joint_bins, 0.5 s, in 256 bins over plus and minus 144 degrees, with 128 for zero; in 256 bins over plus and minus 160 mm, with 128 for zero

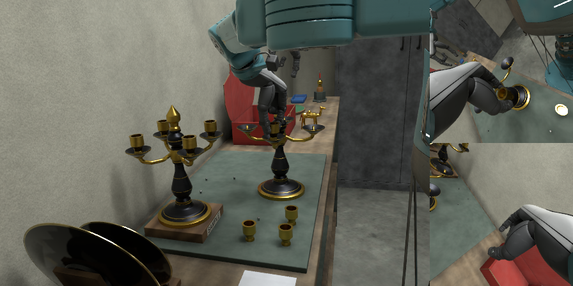R joints 125 75 -114 121 80 -57 31, 471 -302 263, 0 0 -100, 95 32 0, 28, tips 15 17 124, 15 76 125, 6 44 74. L joints 99 34 -97 96 122 -62 -58, 436 64 201, 1 1 -100, 35 94 1, 16, tips 16 -25 124, 15 -68 126, 7 -44 63. Torso joints 317. Camera 288 810 408, 34 -89 -30, -94 -33 -8

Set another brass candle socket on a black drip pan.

128 128 128 128 128 128 128 74 128 128 128 128 128 128 128 128 128 142 131 111 145 98 149 190 44 128 129 128 128 127 128 128 129 131 128
